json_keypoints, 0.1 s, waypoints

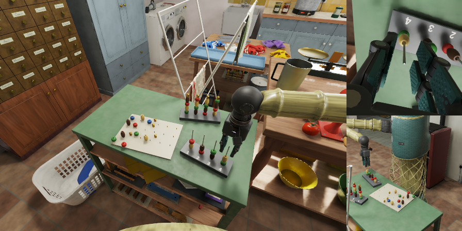R 530 -218 146, 0 0 -100, 54 84 0, 30. Base. Head 0 43. Camera 134 0 681, 74 0 -68, 0 -100 0
{"arm": {"points": [529.8, -218.3, 266.4, 516.7, -239.1, 146.4, 543.8, -197.2, 146.5]}, "base": [0.0, 0.0, 0.000], "head": [0.001, 0.743]}

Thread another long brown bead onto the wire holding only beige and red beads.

{"arm": {"points": [532.7, -209.4, 303.5, 519.8, -230.9, 183.6, 546.7, -188.8, 183.5]}, "base": [0.7, 0.0, 0.000]}
